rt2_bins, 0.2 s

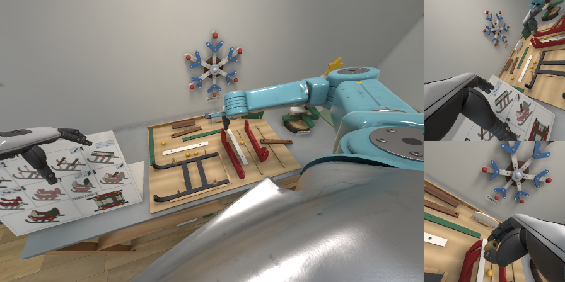R 438 -355 162, 1 0 -100, 77 -64 1, 18, tips 15 30 124, 24 63 125, 6 63 125. L 479 157 296, 0 -1 -100, -70 71 0, 96, tips 15 12 123, 21 -106 124, 4 -106 125. Base. Head -35 52. Camera 103 -43 624, 51 -35 -79, -57 -82 0

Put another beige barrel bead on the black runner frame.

0 125 153 125 129 129 155 248 128 128 128 128 128 128 128 128 128 128 128 128 128 128 128 0 128 128 128 128 128 128 128 128 128 128 128 128 128 128
